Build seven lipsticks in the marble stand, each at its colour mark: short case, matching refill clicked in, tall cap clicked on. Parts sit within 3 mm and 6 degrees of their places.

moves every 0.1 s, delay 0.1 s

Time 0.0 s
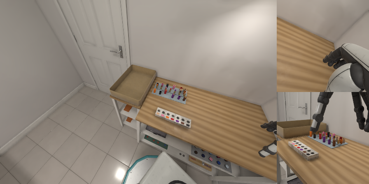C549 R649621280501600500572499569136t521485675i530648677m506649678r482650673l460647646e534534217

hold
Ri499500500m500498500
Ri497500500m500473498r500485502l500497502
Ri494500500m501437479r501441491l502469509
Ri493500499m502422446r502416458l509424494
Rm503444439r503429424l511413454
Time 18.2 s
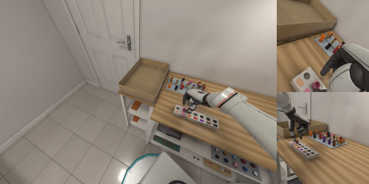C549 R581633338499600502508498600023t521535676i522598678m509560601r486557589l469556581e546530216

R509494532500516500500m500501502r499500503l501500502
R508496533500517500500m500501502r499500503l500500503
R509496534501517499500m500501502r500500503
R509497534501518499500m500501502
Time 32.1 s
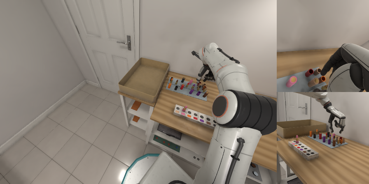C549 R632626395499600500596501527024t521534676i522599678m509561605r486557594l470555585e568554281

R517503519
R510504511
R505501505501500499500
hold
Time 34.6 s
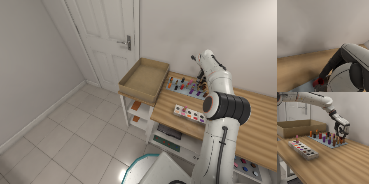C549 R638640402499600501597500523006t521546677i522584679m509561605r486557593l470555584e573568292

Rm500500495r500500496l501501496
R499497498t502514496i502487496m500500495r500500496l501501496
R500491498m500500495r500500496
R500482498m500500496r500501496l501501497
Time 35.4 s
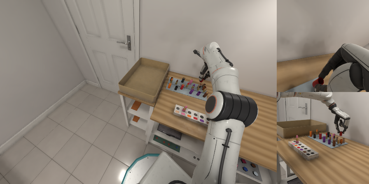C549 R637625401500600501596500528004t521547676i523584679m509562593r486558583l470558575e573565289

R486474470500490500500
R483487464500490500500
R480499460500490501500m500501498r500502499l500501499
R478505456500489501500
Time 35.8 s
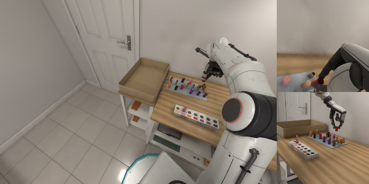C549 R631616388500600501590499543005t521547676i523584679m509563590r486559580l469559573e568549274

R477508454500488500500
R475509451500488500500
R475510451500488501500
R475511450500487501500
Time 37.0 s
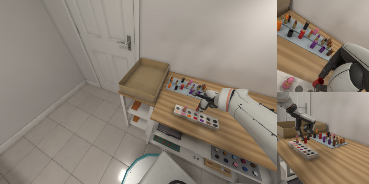C549 R600630329502600504557496582005t521547676i523584679m509564589r486560580l469559572e543530212

R497507492
hold
R500500500
R500499500499500501500
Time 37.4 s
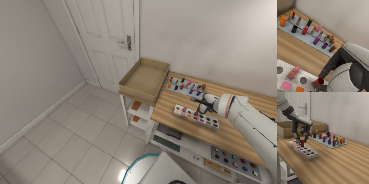C549 R598632326501600503556497583005t521547676i523584679m509564589r486560580l469559572e542531208

hold
hold
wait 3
R501500500
hold
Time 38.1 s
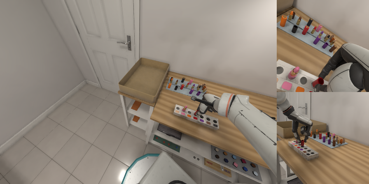C549 R598632326501600502556498583005t521547676i523584679m509564589r486560580l469559572e542531208

hold
Rt503513497r500501499
R500501499
R500503499501500499500
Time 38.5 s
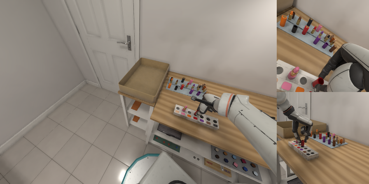C549 R598632327501600502556498583005t522547677i523584679m509564589r486560580l469559572e542531209

R500504499
R500504499
R500505499
R500506499
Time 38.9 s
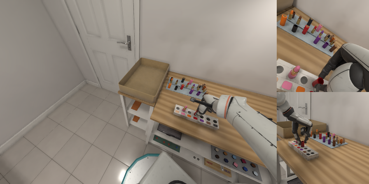C549 R598633326502600503556497583006t522547677i523584679m509564589r486561579l469559572e542531209

R500505499
R500505499
R501505500
R501505500
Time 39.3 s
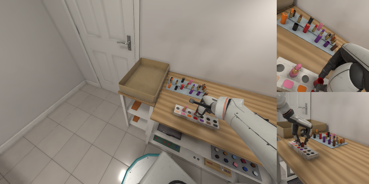C549 R598636326501600503556497583006t522547677i523584679m509564589r486561579l469559572e542531210

R500504499
hold
hold
Rt502512497
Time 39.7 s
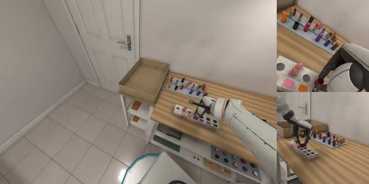C549 R598638326502600503556497583005t522547677i523584679m509564589r486561579l469559572e543531210

R500500499t501506498i501494498
R500499499t500499500i500501500
hold
Rt500498500i500501500
Rt500498500i499502500
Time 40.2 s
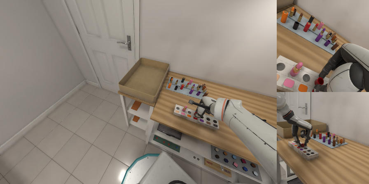C549 R598638326501600503556497583008t522546677i523586679m509564589r486561579l469559572e543531210

Rt500497500i499503500
Rt500492500i499509500m500500503r500499502l500499502
Rt499490500i499511500m500498510r500497509l501497507
R501495500t499493499i499509499m500499508r500498507l501498505
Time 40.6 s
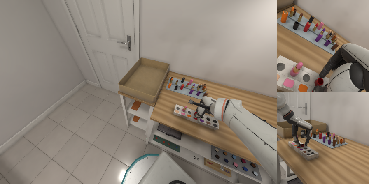C549 R598638326502600503556497583017t522540677i522592679m509563590r486560581l469559573e543531210

R501490500m500496507l501498508
R502486509500499500500t500499500m500498506r500498505l501499506
R503487521500498500500l501499506
R505490534500497500500r500498504
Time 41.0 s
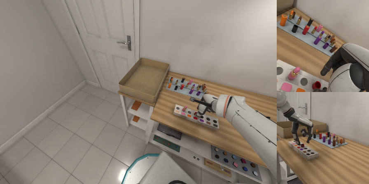C549 R599633329502600503555497583023t521534676i521599678m510559601r486557589l470556583e543531210

R506494544500495500500m499501502r500500503
R507496549500494501500t500501500m499501502
R507496550500494501500i500499500r500501502
R508495551500495500500m500501502
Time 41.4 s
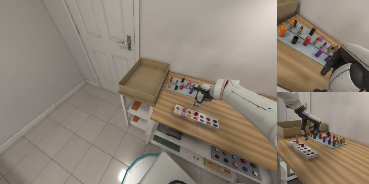C549 R602631348500600501549499587024t521534677i521599678m509560603r486556593l470556585e550530225

R507495549501495500500
R507495550502494500500m500502502
R507495549501494500500m500501501
R508495550501495500500
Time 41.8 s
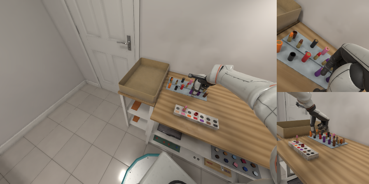C549 R605629370500600500542500591024t521535677i521599678m509561605r486557594l470556585e558533244

R508495549502495500500
R506495543502495500500
R505496538502496500500
R504498527
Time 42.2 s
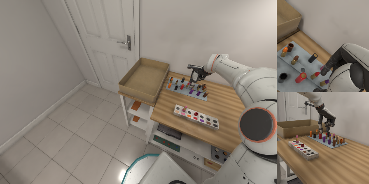C549 R607628390500600499534501594024t521535677i521599678m509561605r486557594l470556585e564540262

R502499515
R501499506
hold
hold
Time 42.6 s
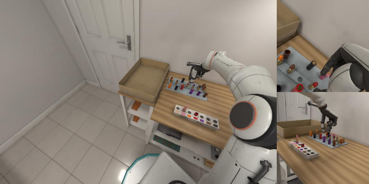C549 R608628396500600500534500594024t521535677i521599678m509561605r486557594l470556585e566544268

hold
R500499498500500500500
Rt500502500i500499500
R500504499t500505500i500495500
R500510499t500505500
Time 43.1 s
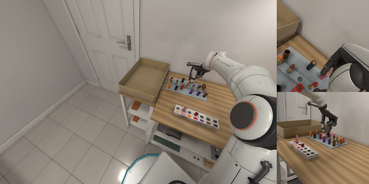C549 R608628396500600500534500594023t521536677i521598678m509561605r486557594l470556585e566544268

R500518499t500505500i500495500
R500521499t500505500i500495500
R500518499t500504500i500495500
R500512498t500504500i500495500
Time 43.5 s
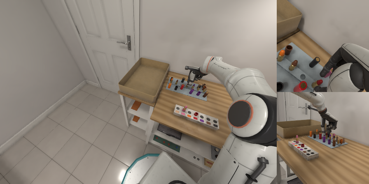C549 R608636396500600500534500594013t521542677i522592678m509561605r486557594l470556585e567545270

R500505498t500504500i500495500
Rt500504500i501495500
Rt500504500i501494500
Rt500505500i501494500
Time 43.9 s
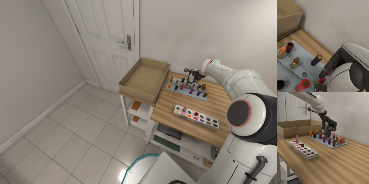C549 R608639396500600500534500594005t522547677i522586678m509562605r486557594l470556585e567546270

Rt500505500i500495500
Rt500502499i500498499
Rt500508497i501492497m500500498r500500498l500500498
Rt501514495i502485495m500499495r500500496l500500496
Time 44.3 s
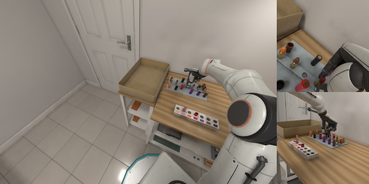C549 R608639396500600500534500594002t522549677i523583679m509562605r486557594l470556585e567546270

Rt501517494i502483494r500500496l501500496
Ri503483494m500500495r500500496l501501496
Rt501517495m500500495r500500496l501501496
Rr499500496
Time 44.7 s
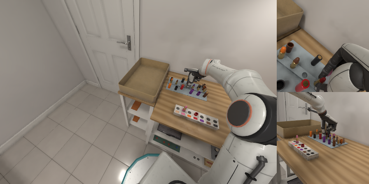C549 R608639396500600500534500594000t522550676i523582678m509561599r486557589l470556580e567546270

Rm500500496r499501496l500501497
R499498499m500500496r500501496l500501497
hold
Rm500500496r500501496l500501497
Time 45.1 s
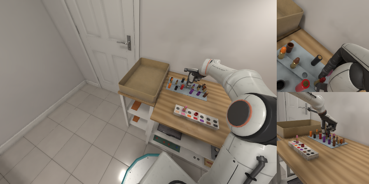C549 R608639396500600500534500594000t522551676i523582678m509562594r486557584l470558576e567546270

hold
Rm500501497r499502498l500501498
R500496498
R500489498m500502498r499502499l500501499
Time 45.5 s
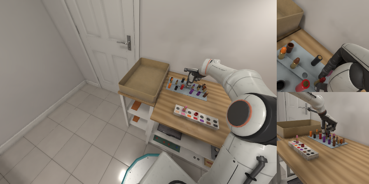C549 R608639396500600500534500594000t522551676i523582678m509562591r486559580l469559573e567546270

R500481496
R499472491
R497469482
R495473468
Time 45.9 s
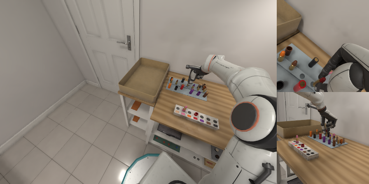C549 R608630394500600501534499594001t522551676i523582678m509564589r485560580l469560572e566544267

R494483456
R493492449500500500500
R493498445
R493501445
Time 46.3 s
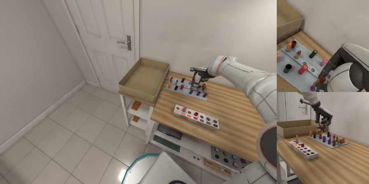C549 R605624375501600502534498594001t522551676i523582678m509564589r485560580l469560572e561535251

R492501445
R492501444499500500500
R493501444
R493501444499499501500
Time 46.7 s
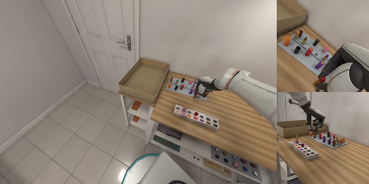C549 R602624352501600503534497594001t522551676i523582678m509564589r485560580l469560572e553530231

R493501447
R493502452
R495504463
R497506476
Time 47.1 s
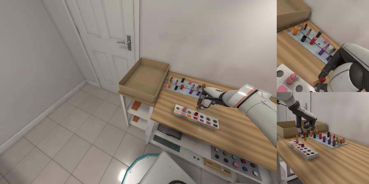C549 R599625331501600504533496594001t522551676i523582678m509564589r485560580l469560572e543530213

R499506488
R500503495
hold
Rt502517495r500501499
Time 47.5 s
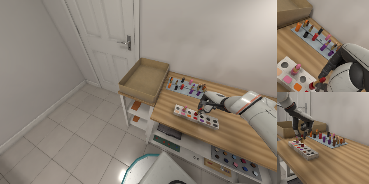C549 R598627326500600503533497594001t522551676i523582678m509564589r485560580l469560572e540531208

R500500500
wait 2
R500500500
hold
R501500500
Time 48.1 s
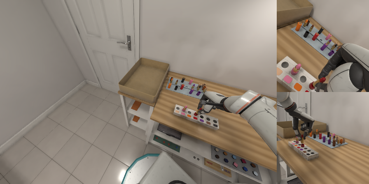C549 R598627326500600502533498594001t522551676i523582678m509564589r486561579l469560572e540531209

hold
hold
hold
R500501499501500499500
R500502499
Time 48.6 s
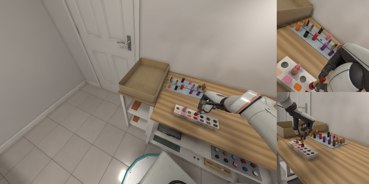C549 R598627326500600502533498594001t522551676i523582678m509564589r486561579l469560572e540531209

R499504499501500499500
R500505499
R500505499
R501505499
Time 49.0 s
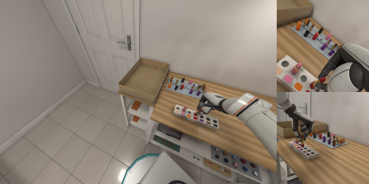C549 R598629326502600503533496594001t522551676i523582678m509564589r486561579l469560572e540531209

hold
hold
hold
hold
R500503500t503520493i503481493
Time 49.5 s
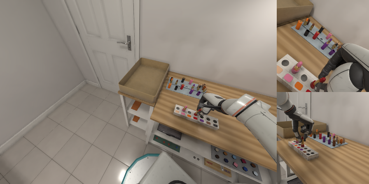C549 R598630326502600503533496594001t522551676i523582678m509564589r486561579l469560572e540531209

R500505500t503522492i503478492
R500506499
R500506499t503522492i503477491
R500506499i504477491
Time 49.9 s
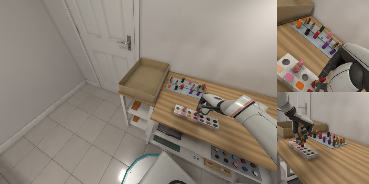C549 R598633326502600503533497594000t522551676i522582678m509564589r486561579l469560572e541531210

R500506499
R500506499
R500508499
hold
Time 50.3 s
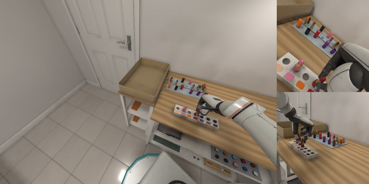C549 R598634326502600504533496594000t522551676i523582678m509564589r486561579l469560572e541531210

hold
hold
R500503499t501511497i502488496
R500499499t499500500i500499500
R500499499t500499500i500501500
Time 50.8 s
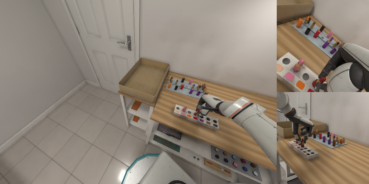C549 R598634326502600504533496594001t522551676i522582678m509564589r486561579l469560572e541531211

Rt500499500i500502500
Rt501499500
Rt500498500i499502500
Rt500491500i499509500m500499506r500500504l501497503
R500499499t500486500i499515499r500498505l500498504
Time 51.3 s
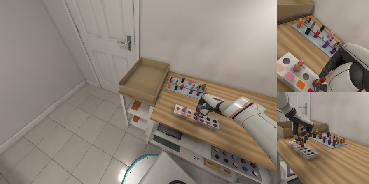C549 R598634326502600503533496594006t522548676i522585678m509564589r486561579l469560572e541531210

R500493499t499489500i499512500m499498511r500497510l501497508
R500485500m499500506l501499505
R501476501i500501500m499502505r500500505
R503471503500499500500t500499500i500499500m500500503r500500503l501500502
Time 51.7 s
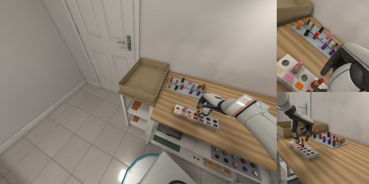C549 R598629326502600503533496594024t521536676i521599678m509562599r486558589l469556580e540531209

R509476514500496500500m500500503r500500503l500500502
R515485527499493500500m500500503r500500503l500500502
R521496539499490501500m500500503r500500502l500500503
R524503545499488501500r500499502
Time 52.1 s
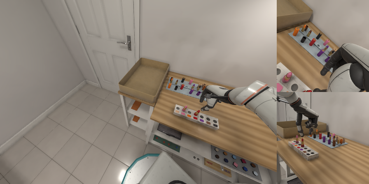C549 R603621334502600503526497597024t521535676i521599678m509562603r486558592l469556582e543530213

R526508547500487501500m500500502
R527508548500486501500l501499501
R527508547501486500500m500500501
R526508547501487500500
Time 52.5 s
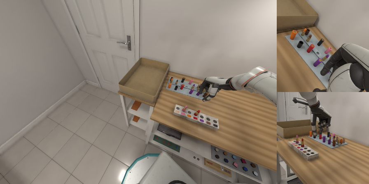C549 R614623355500600500506500600024t521535676i521599678m509562605r486557594l470556584e558531236

R524507543501489500500
R520506536501491500500
R514505525502495500500
R508504514502498500500
